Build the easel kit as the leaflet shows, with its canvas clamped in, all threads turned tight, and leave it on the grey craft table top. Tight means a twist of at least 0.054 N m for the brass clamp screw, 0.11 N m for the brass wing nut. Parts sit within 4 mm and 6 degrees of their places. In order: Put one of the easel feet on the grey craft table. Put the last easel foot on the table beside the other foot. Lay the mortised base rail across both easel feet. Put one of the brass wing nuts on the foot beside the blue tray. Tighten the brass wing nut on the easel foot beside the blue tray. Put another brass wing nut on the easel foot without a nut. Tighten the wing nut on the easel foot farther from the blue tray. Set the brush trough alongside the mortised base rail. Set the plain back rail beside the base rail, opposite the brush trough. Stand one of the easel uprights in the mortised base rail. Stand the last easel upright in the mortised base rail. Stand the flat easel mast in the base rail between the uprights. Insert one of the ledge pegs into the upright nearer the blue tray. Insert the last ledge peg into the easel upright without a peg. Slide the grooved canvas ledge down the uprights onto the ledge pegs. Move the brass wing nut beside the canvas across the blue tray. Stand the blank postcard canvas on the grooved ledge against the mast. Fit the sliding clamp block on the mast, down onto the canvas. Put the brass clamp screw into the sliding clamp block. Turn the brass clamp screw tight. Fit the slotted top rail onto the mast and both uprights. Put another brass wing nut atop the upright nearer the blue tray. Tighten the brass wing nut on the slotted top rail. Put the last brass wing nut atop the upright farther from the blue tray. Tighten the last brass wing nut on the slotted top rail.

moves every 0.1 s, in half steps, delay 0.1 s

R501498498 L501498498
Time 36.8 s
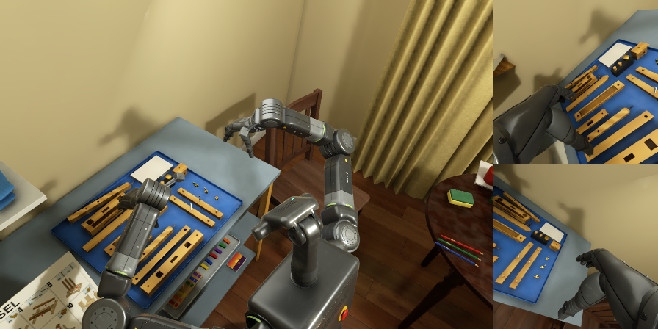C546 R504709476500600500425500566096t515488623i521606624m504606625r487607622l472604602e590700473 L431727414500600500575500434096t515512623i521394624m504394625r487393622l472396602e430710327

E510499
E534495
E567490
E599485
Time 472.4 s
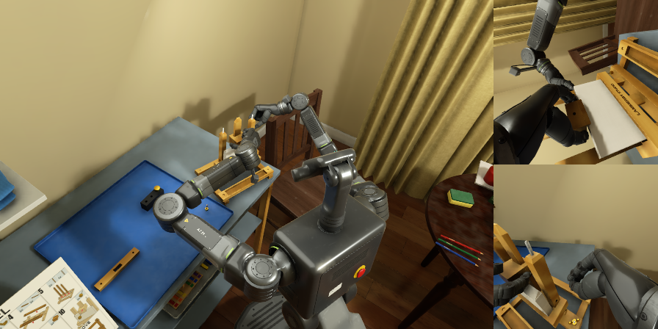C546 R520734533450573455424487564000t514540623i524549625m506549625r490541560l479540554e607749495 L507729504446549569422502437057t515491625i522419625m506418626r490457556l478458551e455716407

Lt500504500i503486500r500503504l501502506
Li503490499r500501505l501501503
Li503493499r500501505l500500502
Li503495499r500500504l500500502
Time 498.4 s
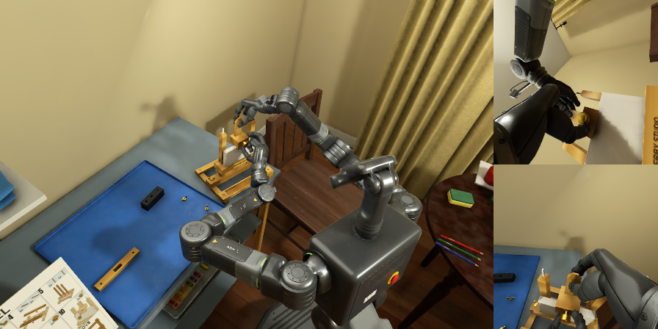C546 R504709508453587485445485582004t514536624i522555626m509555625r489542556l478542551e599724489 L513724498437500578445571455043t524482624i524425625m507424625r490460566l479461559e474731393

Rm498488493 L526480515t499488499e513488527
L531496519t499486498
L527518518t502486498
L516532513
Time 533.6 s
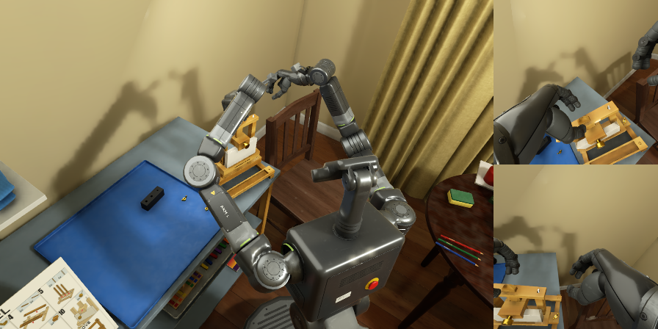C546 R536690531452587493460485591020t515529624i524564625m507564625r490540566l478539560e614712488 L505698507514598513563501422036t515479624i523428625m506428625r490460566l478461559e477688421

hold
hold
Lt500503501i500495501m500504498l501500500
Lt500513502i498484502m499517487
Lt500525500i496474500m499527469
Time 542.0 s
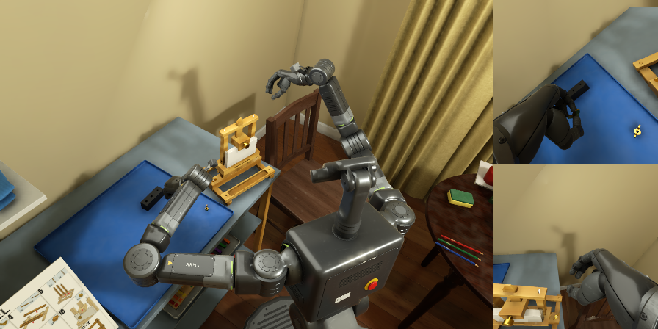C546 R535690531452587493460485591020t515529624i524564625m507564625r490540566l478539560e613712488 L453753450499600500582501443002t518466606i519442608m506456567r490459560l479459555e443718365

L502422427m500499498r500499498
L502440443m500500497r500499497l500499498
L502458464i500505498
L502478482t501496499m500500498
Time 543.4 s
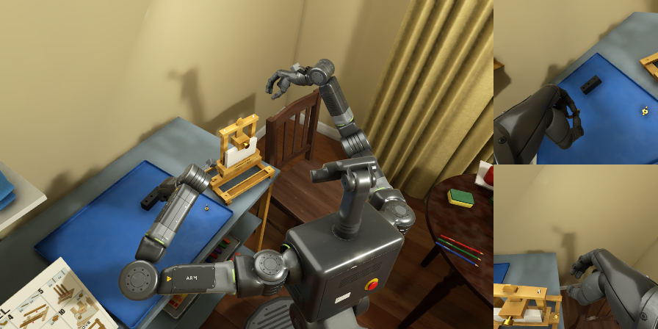C546 R535690531452587494460485591020t515529624i524564625m507564625r490540566l478539560e613712488 L453737435500600500582500443002t517466607i518442608m506456567r490458560l478459554e444713352

B512490489
B524479478
B535470469
B540465463
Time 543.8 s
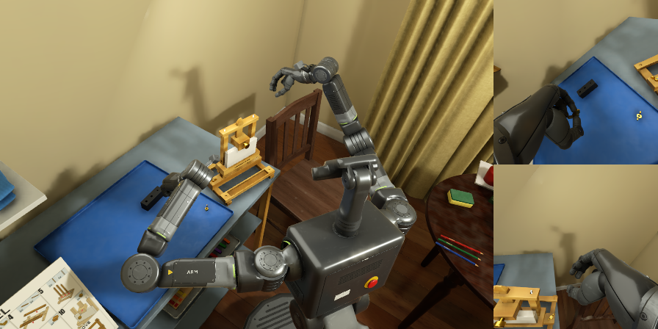C546 R539689534452588495462484591020t515529624i524564625m507564625r490540566l478539560e619712493 L455737440500600501581501442002t517466607i518442608m506456567r490458560l478459554e445713363

B541464462
B536468467
B527476475
B515487486
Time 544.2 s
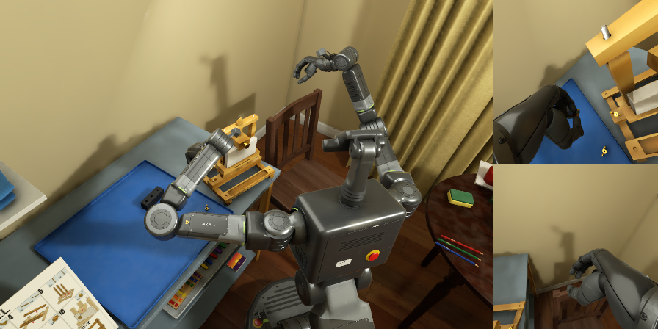C546 R567691565451587500473485595020t515529624i524564625m507564625r490540566l478539560e638712509 L473738481499600499574500432002t517466607i518442608m506456567r490458560l478459554e451713398

hold
hold
hold
hold
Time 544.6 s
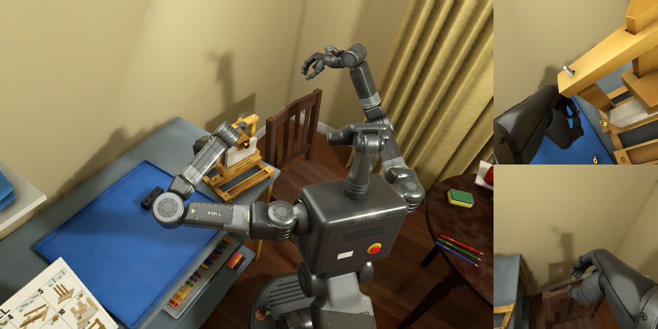C546 R573689567451587502475485596020t515529624i524564625m507564625r490540566l478539560e643712513 L476737486499600500572501431002t517466607i518442608m506456567r490458560l478459554e454713405

hold
hold
hold
hold
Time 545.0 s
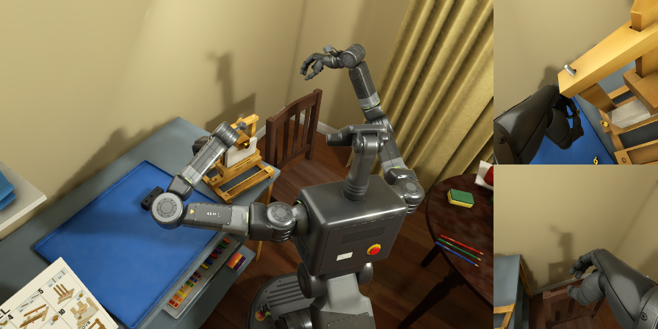C546 R573690568451587501476485596020t515529624i524564625m507564625r490540566l478539560e643712513 L476738487500600500572500431002t517466607i518442608m506456567r490458560l478459554e453713406

hold
hold
hold
R504494498 L504494498
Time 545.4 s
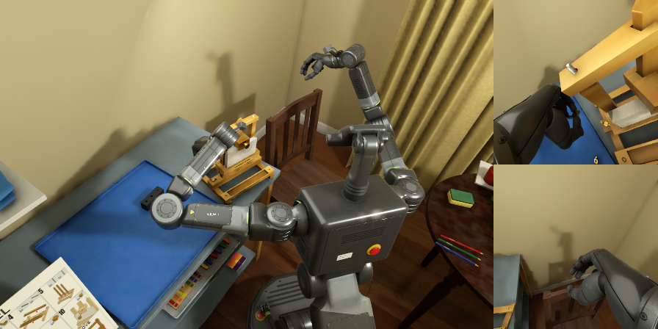C546 R572690568451587501476485596020t515529624i524564625m507564625r490540566l478539560e643712513 L476737487500600500572500431002t517466607i518442608m506456567r490458560l478459554e454713406

R504482496e492488496 L502482496e502496502
R504466492502500500500e488474491 L502466496502500500500e504488502
R502452492e487460485 L502454496e504476502
R502446494e485450485 L504448496e506470506
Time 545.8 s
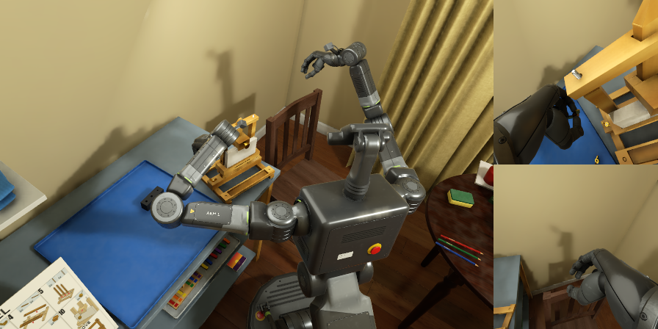C546 R573687567451587502476485596020t515529624i524564625m507564625r490540566l478539560e642709512 L476734487500600500572500431002t517466607i518442608m506456567r490458560l478459554e454712406

R502444498e485446485 L504444498e505468510
R504454500e489454487 L502452500e506472508
R502462500e493462488 L502460500e506472504
R502464500e495462488 L502464500e504470500
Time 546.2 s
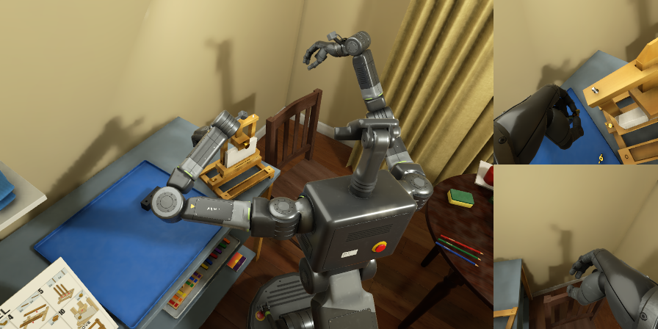C546 R573676567451587502475484596020t515529624i524564625m507564625r490540566l478539560e639699509 L476724486500600501572501431002t517466607i518442608m506456567r490458560l478459554e455706407

R504460498e495460488 L502460498e504470500
R504462498e495462490 L504462498e506470500
R502460498e493460490 L504458498e506470502
R502460500e493458490 L502458500e506468502
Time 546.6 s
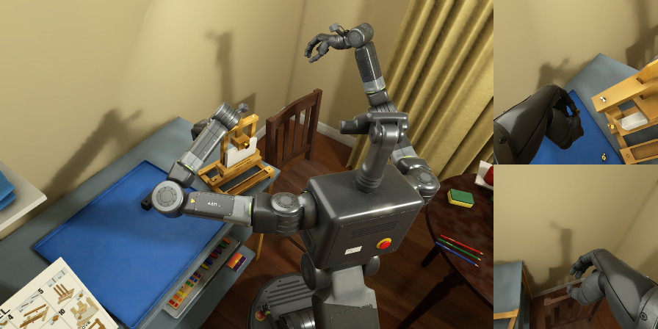C546 R573669567451587502476484596020t515529624i524564625m507564625r490540566l478539560e638691507 L476717486500600501572501431002t517466607i518442608m506456567r490458560l478459554e456700407

R502458500e495456490 L502456500e506466502
R504458500e495456490 L502458500e506466502
R504456500e493454490 L502454498e506464502
R502450500e490450491 L502450498e506464504
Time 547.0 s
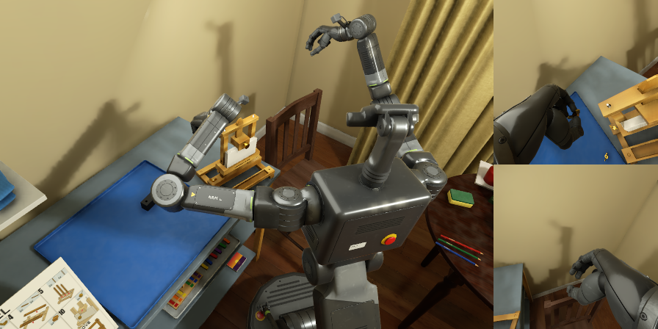C546 R573661567451587502476484596020t515529624i524564625m507564625r490540566l478539560e637682505 L476708487500600501572501431002t517466607i518442608m506456567r490458560l478459554e457693408

R502460500e492456494 L504456500e506468506
R502464500e492462494 L502462500e506474506
R504468500e492466494 L502466500e506474504
R504476498e492476496 L502476498e504484502
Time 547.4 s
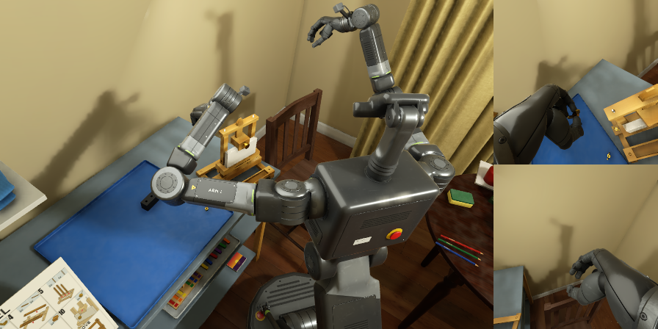C546 R572652568451587502476484596020t515529624i524564625m507564625r490540566l478539560e635673503 L476700487500600501572501431002t517466607i518442608m506456567r490458560l478459554e458687409

R504488498498500500500e494490496 Le506500506
R502498498
hold
hold
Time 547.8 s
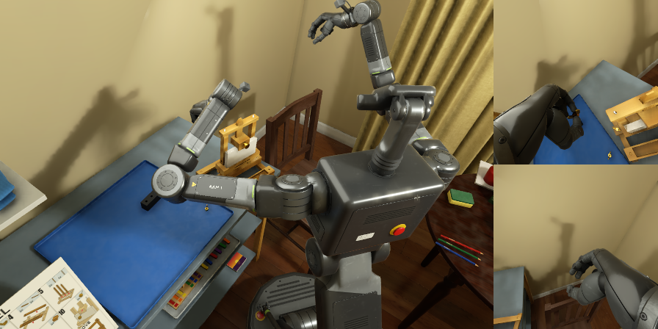C546 R573650568452587501475485596020t515529624i524564625m507564625r490540566l478539560e634670502 L476697487500600501572501431002t517466607i518442608m506456567r490458560l478459554e459686409

hold
L504494498498500500500
R498502492t500494500i500506500m500506500 L527504512498490500500e506492530
R489510483502498502500t500491500i500509500m500509500 L566518536498474500500e520484577
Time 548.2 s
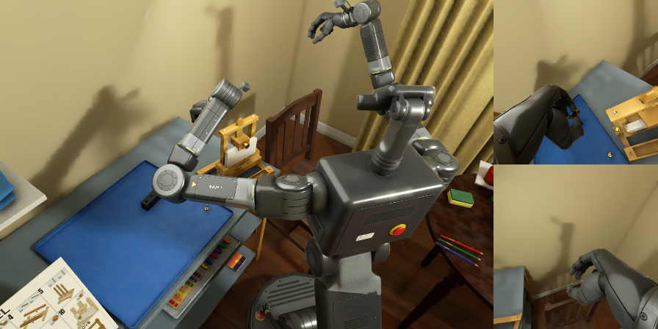C546 R572650568452587501475485596020t515529624i524564625m507564625r490540566l478539560e634670502 L476697487500600500572500431002t517466607i518442608m506456567r490458560l478459554e459686409

R472526470502494504500e500536500 L586530547498468502500e527480596
R452544455500492506500e506548500 L572536538498472502500e524484573
R437556439500490506500e512550499 L541530520500484502500e514490541
R426560426500488506500e518546499 L516514505t501497498i501504498e505496512
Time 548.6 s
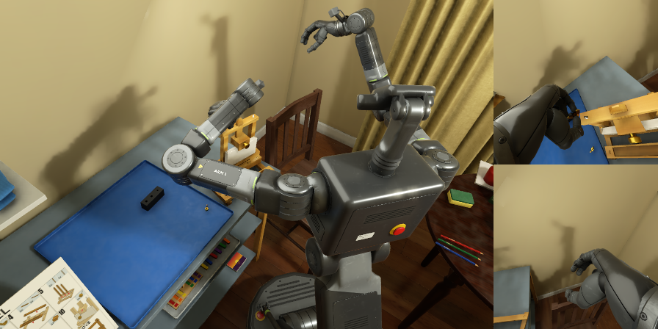C546 R565657561449586500472484595037t515521624i524573625m507573625r490540566l478539560e635677503 L490704495499600498584500446002t517466607i518442608m506456567r490458560l478459554e463682424

R424562424500488506500e510546497 L504502496i501503498m500499500r500500499l501500499
R422564424500486506500e504544494 Lt501498499l501500500
R424566428500486506500e494546492 L502498498r499500500
R426566432500488506500e483546489 Lm500500501r500500501
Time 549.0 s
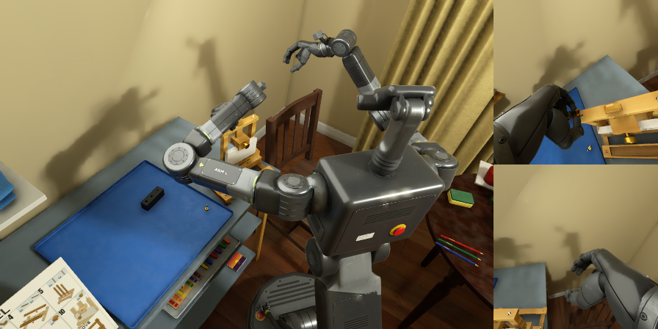C546 R549670546446584495465482592038t515521624i524573625m507573625r490540566l478539560e637686502 L491705495499600499585500447002t518466606i519443608m506456567r490458559l479459554e464682426

R426566430500488506500 L502496500500498500500
R426564428500488506500
R424564426500488506500
R426564428502488506500
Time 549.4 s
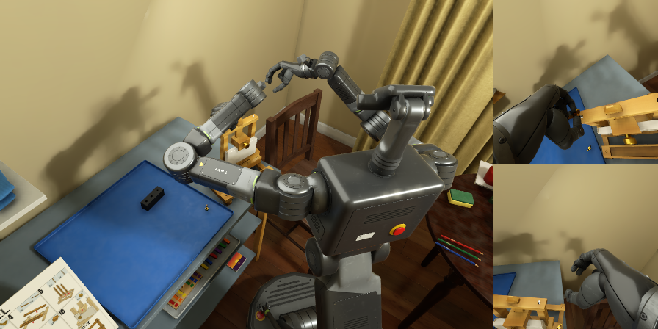C546 R533684532444582491458481589038t515521624i524573625m507573625r490540566l478539560e632696499 L491705495499600499585500448002t518466606i519443608m506456568r490458560l479459554e464682426

R428562430502488506500
R431560434500488506500
R441550443500490506500
R458536458500492504500
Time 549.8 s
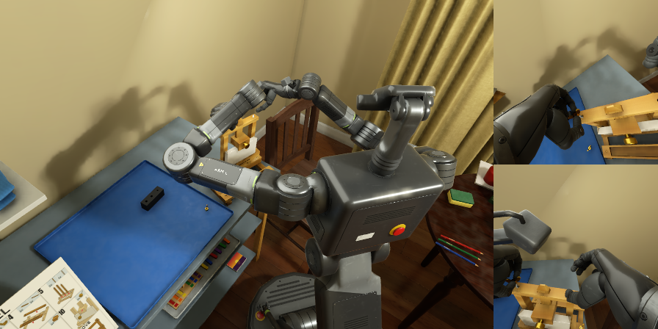C546 R518697518442580486451479585038t515521624i524573625m507573625r490540566l478539560e624706494 L491705495499600499585500448002t518466606i519443608m506456568r490458560l479459554e464682426

R477520475
R493508490500498502500
R502500498
hold
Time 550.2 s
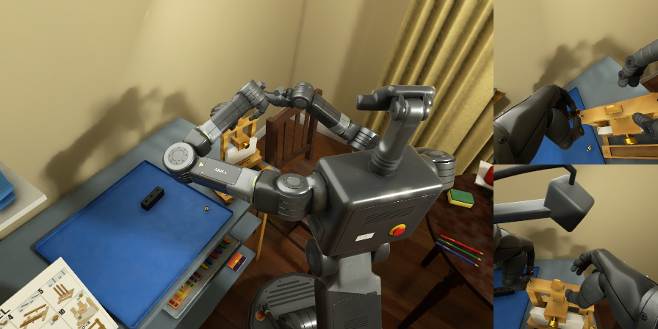C546 R513701513441579485449478583038t515521624i524573625m507573625r490540566l478539560e621710491 L491705495499600499585500448002t518466606i519443608m506456568r490458560l479459554e464682426

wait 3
R504496498
R506496500 L504498498
hold
hold
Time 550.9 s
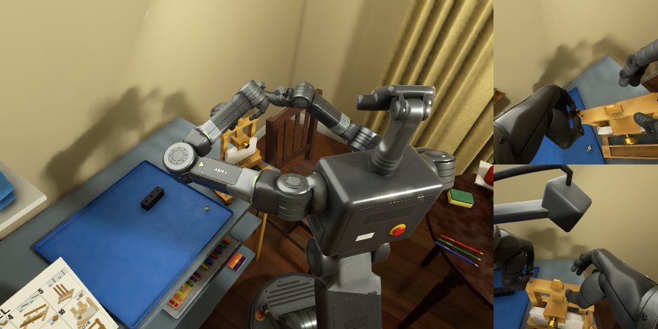C546 R513701514441579485449478583038t515521624i524573625m507573625r490540566l478539560e621710491 L491705495499600499585500448002t518466606i519443608m506456568r490458560l479459554e464682426

hold
R502518496
R500538494500502498500
R500546496
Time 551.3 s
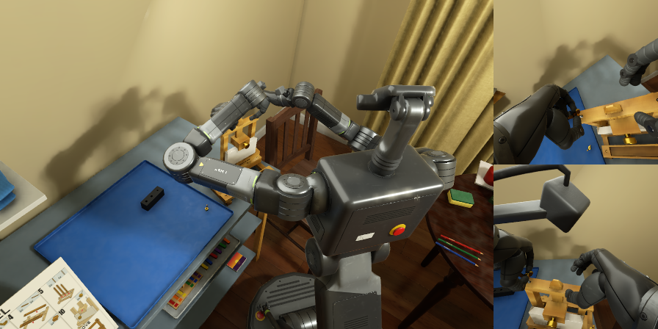C546 R513701514441579485449478583038t515521624i524573625m507573625r490540566l478539560e622711491 L491705495499600499585500448002t518466606i519443608m506456568r490458560l479459554e464682426

R500536498e508514494
R502522498
R504506498
hold
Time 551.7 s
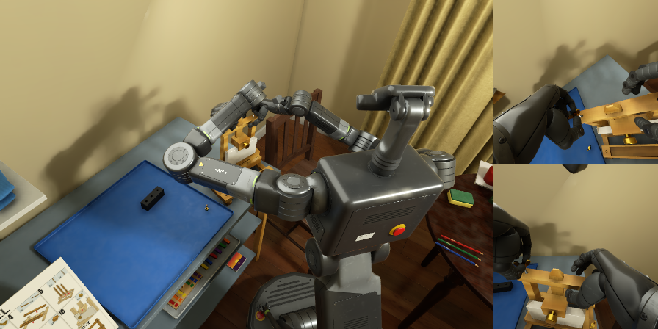C546 R513710514441580485450479584038t515521624i524573625m507573625r490540566l478539560e623714489 L491705495499600499585500448002t518466606i519443608m506456568r490458560l479459554e464682426

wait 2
Rt500505500i500495500m500496500
hold
Ri500495500m500496500
Rt500503500i499495500m500496500
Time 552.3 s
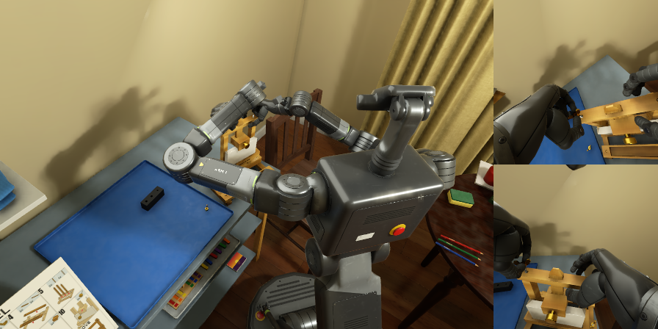C546 R513710513441580485450479584031t515524624i524569625m507570625r490540566l478539560e623714489 L491705495499600499585500448002t518466606i519443608m506456568r490458560l479459554e464682426

Rt500503500i500495500m500496500
Rt500503500i500495500m500496500
Rt500499500i500500499m500495500
Rt500505499i499497499m499498499
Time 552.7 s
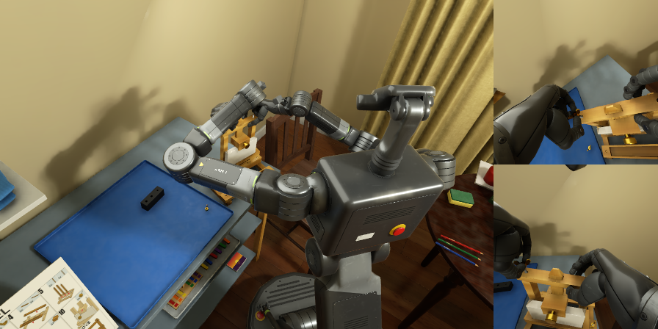C546 R513710513441579485450479584025t515525624i524564625m507565625r490540566l478539560e623714489 L491705495499600499585500448002t518466606i519443608m506456568r490458560l479459554e464682426

Rt501517495i498492497m499494497r500500497l501501498
Rt503527491i498487496m499490495
R502500498t503527490i498487496m500488495r500500497l501500497
R502506498t503526491i498486496r500500497l500500497
R502508498r500500497
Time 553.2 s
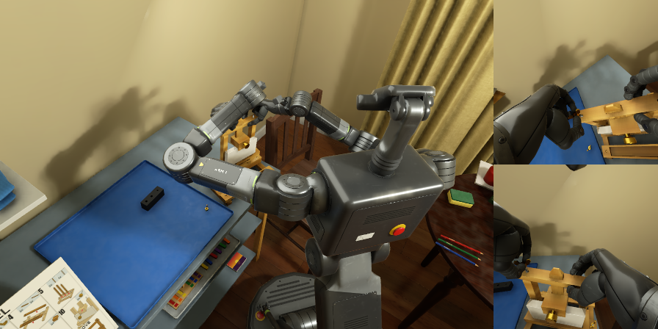C546 R513710513441579485450479584021t515528624i523564625m506565625r490540563l479540557e623714489 L491705495499600499585500448002t518466606i519443608m506456568r490458560l479459554e464682426

Rm499488495r500500497l500500498
Rr500500497l501501498
hold
Rt502525491r500501498l500501498
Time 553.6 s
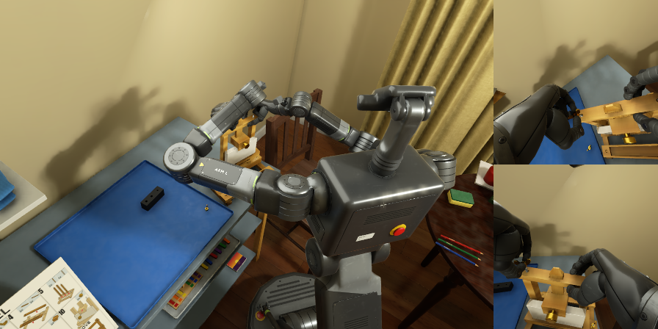C546 R513710513441579485450478584021t515529624i523564625m506565625r490540559l479540554e623715489 L491705495499600499585500448002t518466606i519443608m506456568r490458560l479459554e464682426

hold
L500504500496502502500
Ri498485495r500501498l500501498 L500512502492504502500e500492502
L500516502e498488498
L500512500e496490494
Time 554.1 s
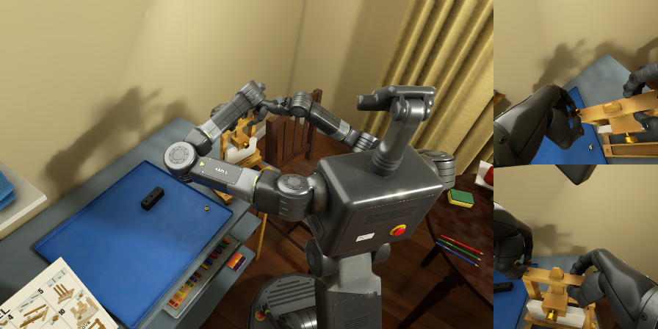C546 R513710513441579485450478584021t515529624i524564625m506565625r490541557l478541551e623715489 L491707495499600495584499446002t518466606i519443608m506456568r490458560l479459554e464682427

Rr499502499 L500506498e500494498
L502502498
hold
hold
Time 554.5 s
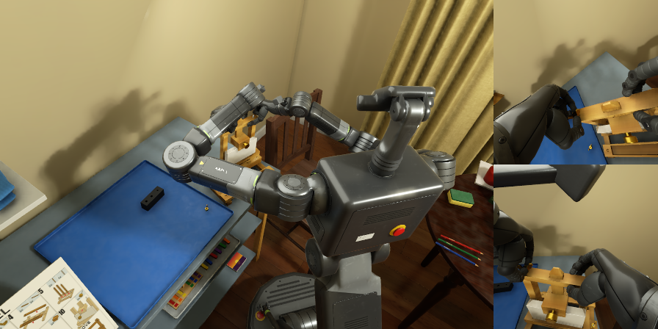C546 R513710513441579485450478584021t515529624i524564625m506565625r490543556l478542551e623715489 L491709495499600495584499446002t518466606i519443608m506456568r490458560l479459554e464680426

L502502500500498504500
L502506498498498506500e502492504
hold
hold
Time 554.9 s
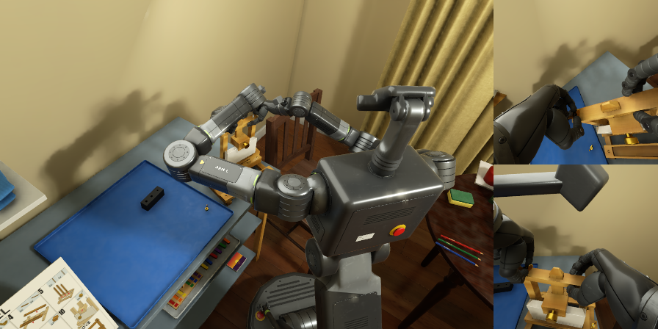C546 R513710513441579485450478584021t515529624i524564625m506565625r490543556l478542551e623715489 L490710495496600494585500447002t518466606i519443607m506456568r490458560l479459554e464680427

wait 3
Lt500499500i500501500
Lt500499500i500501500
Lt500501500i500499500
Lt500502500i500498500
Rt501525491 Lt500503501i500497500
Lt500503500i500497500
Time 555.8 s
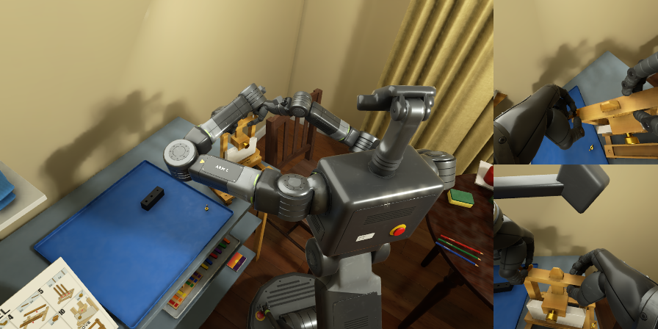C546 R513710513441579485450478584021t515529624i524564625m506565625r490543556l478542551e623715489 L490710495496600494585500447005t518468607i519441608m506456568r490458560l479459554e464679427

Lt500503500i499496500m500500501r500500501l500500501
Li499496500m500501503r500501503l500500502
Lm500501505r500502503
Lr500501503l500500502
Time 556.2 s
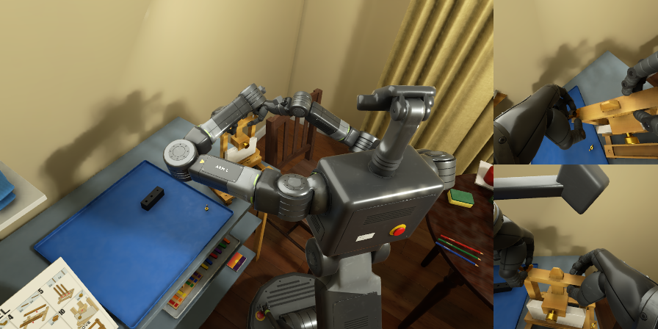C546 R513710513441579485450478584021t515529624i524564625m506565625r490543556l478542551e623715489 L490710495496600494585500447010t518471607i518436608m506456570r490459562l479459556e464679427

L502492500m500500503
L502480500t499499499r500500502l500500502e502484504
L504468500r500500502e498472500
L504462498l500501501e498464498
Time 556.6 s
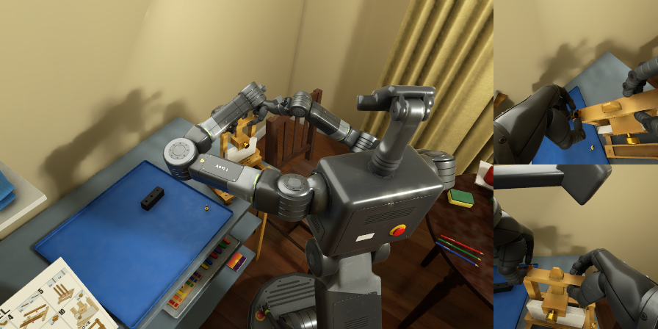C546 R513710513441579485450478584021t515529624i524564625m506565625r490543556l478542551e623715489 L490708495496600494585500447010t518471606i518435608m506457574r490460565l478460558e464678427

L502462498l501501501e500466500
L502468498e502470502
L502478498e502480502
hold
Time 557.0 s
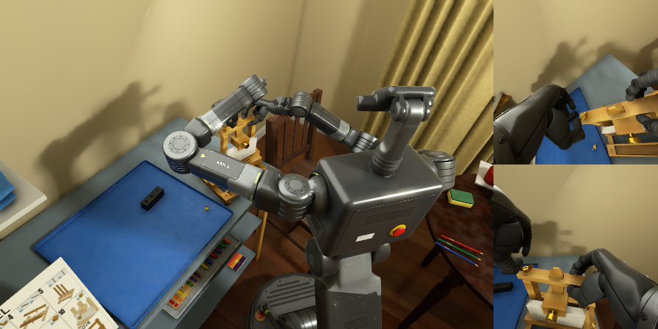C546 R513710513441579485450478584021t515529624i524564625m506565625r490543556l478542551e623715489 L491701495496600494585500447009t517470606i518435608m506457574r490460566l479460559e464672427

hold
hold
Lt500501502i499499503
Lt501507509i498491511
Lt501521517i497476517
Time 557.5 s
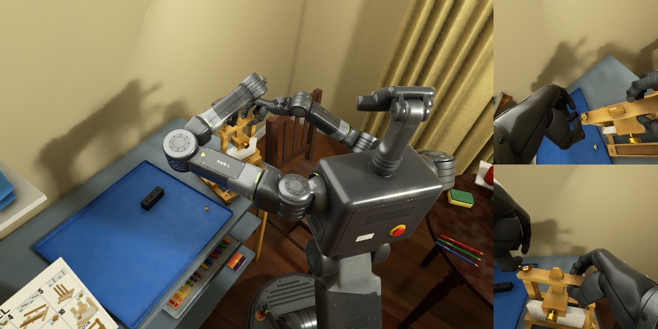C546 R513710513441579485450478584021t515529624i524564625m506565625r490543556l478542551e623715489 L490700495496600494585500447011t517471607i517434610m506457574r490460566l479460559e464670427

Lt499533515i498468512
Lt499529508i500474504
Lt498521501
Lt498510499i501492499
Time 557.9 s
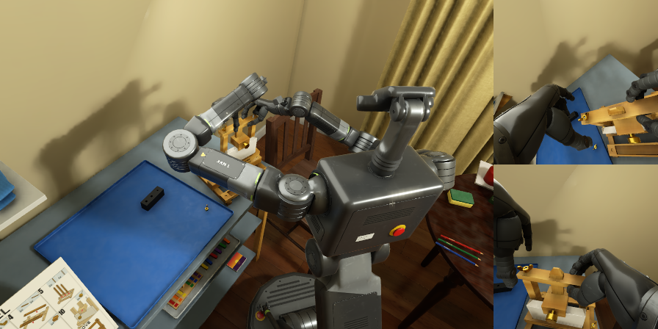C546 R513710513441579485450478584021t515529624i524564625m506565625r490543556l478542551e623715489 L491700495496600494585500447062t517505624i515400625m506457574r490460566l479460559e464670427

Li500496499
Rt500524492
hold
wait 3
L502496498502510500500t500491501i500511502e495492488
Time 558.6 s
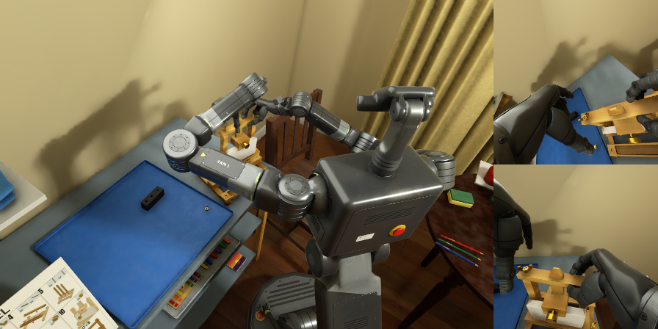C546 R513710513441579485450478584021t515529624i524564625m506565625r490543556l478542551e623715489 L491700495496600494585500447071t515512623i515395624m506457574r490460566l479460559e464670427

L500496498502522500500t500485501i500516502e490484471
L498494494502540498500t500485501i500516501
L496496492500554496500t500488500i500512500
L494494492500566496500t500487500i500511500
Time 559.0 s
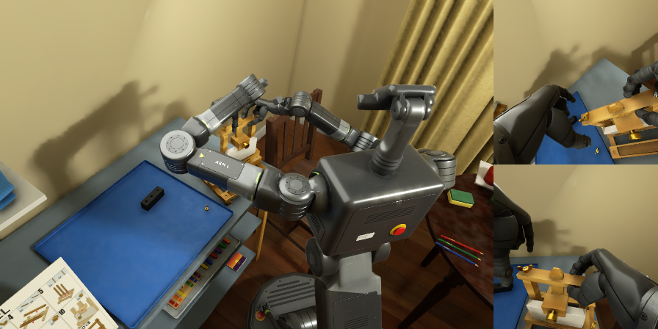C546 R513710513441579485450478584021t515529624i524564625m506565625r490543556l478542551e623714489 L490700495496600495576500436050t515498624i515410626m506457574r490460566l479460559e462669422

L494494492502570496500t500487500i500512500
L496494492502572494500t500488500i500512500
L496494492502572494500t500491500i500505500
L496492494502570496500t500502500i500502500
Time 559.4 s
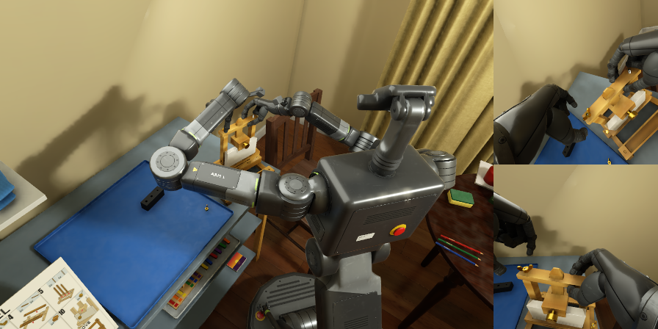C546 R513710513441579485450478584021t515529624i524564625m506565625r490543556l478542551e623714489 L489700494497600497538499408028t515483625i515425626m506457574r490460566l479460559e458671408

L494494494502564496500t500498499i500507499m500500499r500500499l500500499
L496496494502550496500t500499500i500502500m500500501r499500500l500501500
L498496496500534498500i500502500m500500501
L502496498500518500500t500493499i500505499m500500499r500500499l500500499
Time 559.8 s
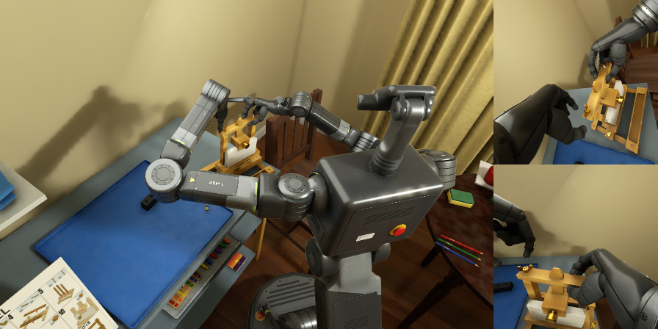C546 R513710513441579485450478584021t515529624i524564625m506565625r490543556l478542551e623714489 L488699493499600499499499400023t515481624i515430625m506457573r490460566l479460559e456672400

Lt500499500i500501500m500499500r501500500l500500501
Lt500499500i500498500l500500501
Lr500500501
Lt500501500
